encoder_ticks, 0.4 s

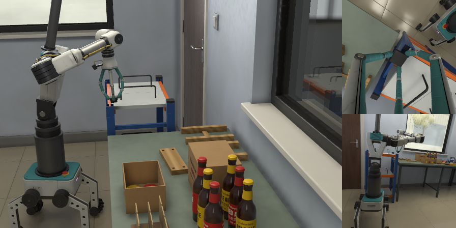R joints 145 73 -107 119 -74 102 124, 440 -299 943, 7 -3 -100, -20 98 -4, 40, tips 0 -25 198, 23 13 199, -24 14 199. Torso joints 176. Base. Camera 811 -2407 1620, -4 94 -34, 100 4 -1
3693,2879,828,3401,1211,3206,3458,40,0,-25,198,23,13,199,-24,14,199,176,0,0,2048

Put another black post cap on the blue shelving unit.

3676,2879,827,3419,1249,3208,3489,25,0,-13,195,0,2,192,-1,3,192,176,0,0,2048
